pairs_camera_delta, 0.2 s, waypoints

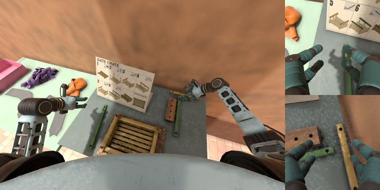R 306 -10 722, -51 20 84, 49 -73 48, 75, tips 19 -46 131, 19 46 131, -19 46 131, -19 -46 131. L -359 35 574, 8 -4 100, 99 12 -8, 38, tips 19 27 131, 19 -27 131, -19 -27 131, -19 27 131. Base. Head 0 57. Camera 1488, 0 -54 -84

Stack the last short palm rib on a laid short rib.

R: position x=+18 y=-9 z=+15 rotation rx=+0.4 ry=-3.5 rz=-5.6 grip=+1 thumb thumb_x=+0 thumb_y=+0 thumb_z=+0 index index_x=+0 index_y=+0 index_z=+0 middle middle_x=+0 middle_y=+0 middle_z=+0 ring ring_x=+0 ring_y=+0 ring_z=+0 | L: position x=+0 y=+0 z=+0 rotation rx=-0.1 ry=+0.1 rz=+0.0 grip=+1 thumb thumb_x=+0 thumb_y=-1 thumb_z=+0 index index_x=+0 index_y=+0 index_z=+0 middle middle_x=+0 middle_y=+0 middle_z=+0 ring ring_x=+0 ring_y=+0 ring_z=+0 | base forward=+0 left=+0 turn_left=+0.0
